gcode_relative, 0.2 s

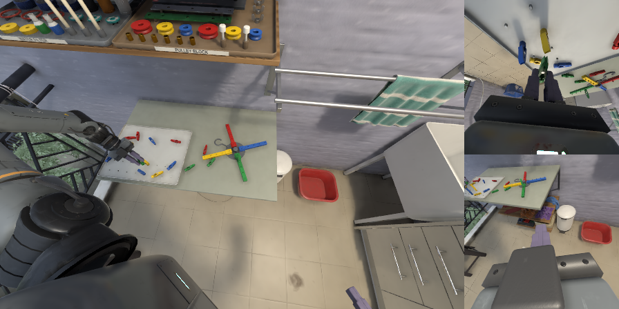R 309 -326 228, 49 76 -43, 84 -55 0, 0. L 166 600 109, 12 -48 -87, 98 -8 18, 15. Base. Camera 209 40 808, 35 29 -89, 63 -77 0

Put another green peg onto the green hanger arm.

T2 G91 G1 X38.6 Y-47.1 Z11.0 A2.5 B-11.9 C-11.2 S0.4
